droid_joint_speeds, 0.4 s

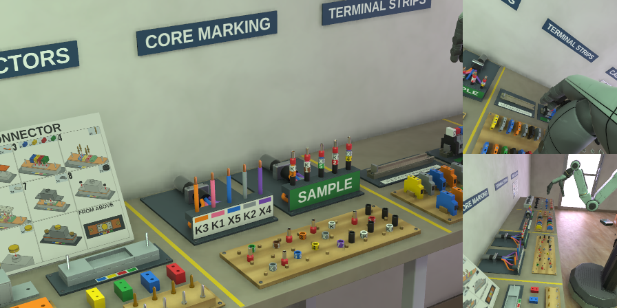R joints -4 22 130 -3 -115 2, 585 46 358, 0 0 -100, 100 0 0, 115, tips 19 -13 148, 27 125 149, 5 126 150, -16 126 145. Torso joints 761. Base. Camera -880 931 804, 91 -21 -37, -24 -97 -3

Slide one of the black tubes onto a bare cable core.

[0.00, 0.00, 0.00, 0.00, 0.00, 0.00, 0.00, 0.000, 0.000, 0.000, 0.000, 0.000, 0.000, 0.000, 0.000, 0.000, 0.000, 0.000, 0.000, 0.000, 0.123, 0.011, 0.468]
